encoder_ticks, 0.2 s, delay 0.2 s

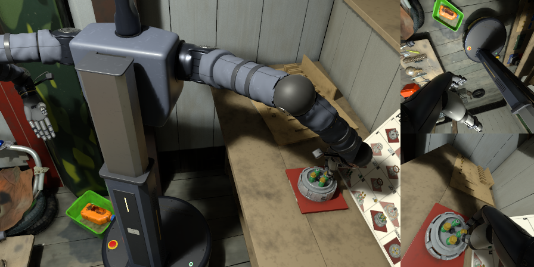R joints 65 133 -123 86 -8 47 67, 48 -652 895, -1 1 -100, 99 16 -1, 1, tips 15 36 124, 17 58 125, 7 45 63, -10 42 56, -22 42 51. L joints 75 122 -126 118 105 -81 37, 11 377 912, -63 -77 -9, -1 -11 99, 96, tips 15 12 123, 21 -106 124, 4 -106 125, -13 -107 122, -28 -104 102. Torso joints 732. Base. Camera -802 -437 1798, 70 19 -69, 25 -97 -1
2793,3557,648,3022,1960,2578,2808,1,15,36,124,17,58,125,7,45,63,-10,42,56,-22,42,51,2905,3441,613,3394,3248,1122,2469,96,15,12,123,21,-106,124,4,-106,125,-13,-107,122,-28,-104,102,732,0,0,2048

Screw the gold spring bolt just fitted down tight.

2794,3577,646,3050,1971,2531,2834,0,17,47,120,18,48,122,7,45,63,-10,42,57,-21,41,51,2905,3441,613,3394,3248,1121,2469,96,15,12,123,21,-106,124,4,-106,125,-13,-107,122,-28,-104,102,732,0,0,2048
